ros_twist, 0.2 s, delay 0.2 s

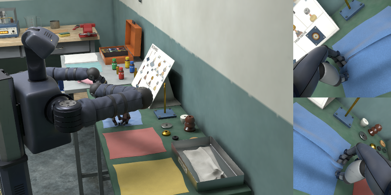R 454 56 17, 1 3 -100, 91 -41 -1, 20, tips 15 28 124, 24 61 126, 7 67 126, -10 40 66, -21 39 60. L 538 246 16, -2 -3 -100, -91 41 1, 21, tips 15 -30 124, 24 -63 125, 7 -67 126, -10 -40 66, -21 -39 59. Base. Camera -426 -1423 843, 54 76 -37, 81 -59 -2

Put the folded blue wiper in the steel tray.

right_twist: {linear: {x: 0.008, y: -0.004, z: -0.001}, angular: {x: 0.00, y: 0.00, z: 0.00}}
right_gripper: {position: 0.000}
right_thumb: {thumb_x: 0.000, thumb_y: 0.015, thumb_z: 0.000}
right_index: {index_x: 0.000, index_y: -0.009, index_z: 0.002}
right_middle: {middle_x: 0.000, middle_y: -0.011, middle_z: 0.002}
right_ring: {ring_x: 0.000, ring_y: 0.000, ring_z: 0.000}
right_little: {little_x: 0.000, little_y: 0.000, little_z: 0.000}
left_twist: {linear: {x: 0.007, y: -0.002, z: 0.002}, angular: {x: 0.00, y: 0.00, z: 0.00}}
left_gripper: {position: 0.007}
left_thumb: {thumb_x: 0.001, thumb_y: -0.017, thumb_z: 0.000}
left_index: {index_x: 0.001, index_y: 0.018, index_z: 0.002}
left_middle: {middle_x: 0.000, middle_y: 0.012, middle_z: 0.001}
left_ring: {ring_x: 0.000, ring_y: 0.000, ring_z: 0.000}
left_little: {little_x: 0.000, little_y: 0.000, little_z: 0.000}
cmd_vel: {linear: {x: 0.000, y: 0.000}, angular: {z: 0.00}}
